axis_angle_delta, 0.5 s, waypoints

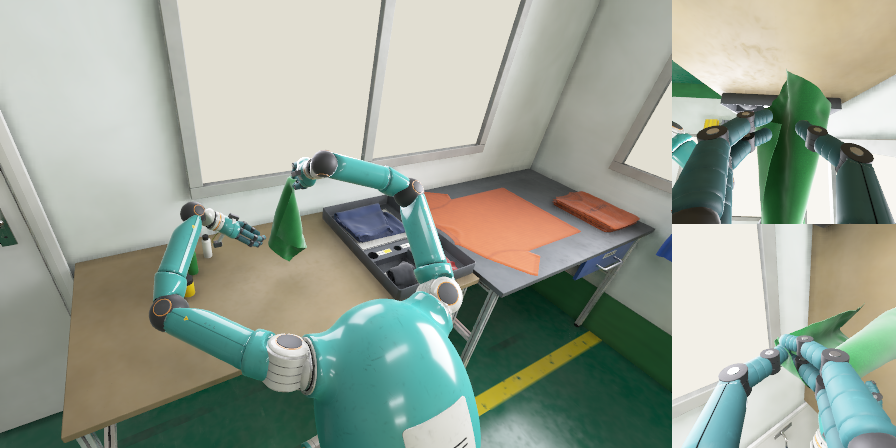R 609 -4 1188, 82 1 -57, -57 -1 -82, 0, tips 0 -1 144, 12 3 146, -12 3 148. L 591 134 1001, -1 -82 -57, 100 -1 0, 25, tips 0 21 145, 12 -20 146, -12 -21 146. Base. Camera -370 435 1727, 70 -45 -55, -49 -87 8

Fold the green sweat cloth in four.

right position: 0.0 0.0 0.0; thumb: 0.0 2.0 -1.3; index: 0.0 -1.7 -0.9; middle: 0.0 -2.2 -1.3
left position: -0.1 -3.4 0.1; rotation: 0.03 0.03 -1.00 12.3; gripper: 2.6; thumb: 0.0 0.1 0.1; index: 0.0 -0.1 0.0; middle: 0.0 0.0 0.1
base: 0.0 0.0 0.0
